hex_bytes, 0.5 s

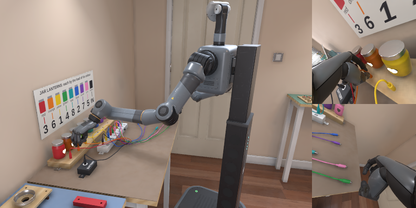R 146 556 1483, 0 100 0, -73 1 69, 8, tips 17 29 108, 25 64 109, 6 44 75, -13 41 66. L -382 552 1003, -12 99 -9, 72 15 68, 0, tips 25 -45 122, 25 -63 123, 6 -35 75, -12 -33 68. Base. Camera 617, 0 31 95, 100 -1 0

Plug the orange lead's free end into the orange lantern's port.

800800800800800800EAA8008008008008008008008008008008008007FE8027FA800800800FFF7FB8B582E803768824800800800800800800800800800
